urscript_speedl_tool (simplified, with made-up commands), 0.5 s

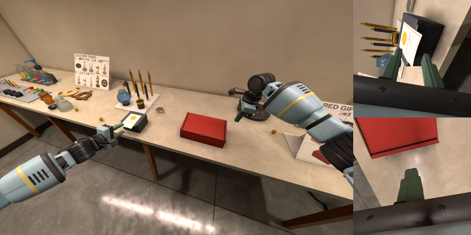R 315 415 447, -8 100 6, 33 -3 94, 0. L -301 474 435, 31 34 89, -10 94 -33, 35. Base. Head 0 42. Camera 570, 0 67 74, 100 0 0

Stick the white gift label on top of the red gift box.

right: speedl(in_tool([0.000, 0.000, 0.000, 0.00, 0.00, 0.00]), a=5)
right: rq_move(255)
left: speedl(in_tool([-0.001, 0.000, 0.084, 0.00, 0.00, 0.00]), a=5)
left: rq_move(173)
set_base([0.000, 0.000, 0.000])
set_head([0.00, 0.00])
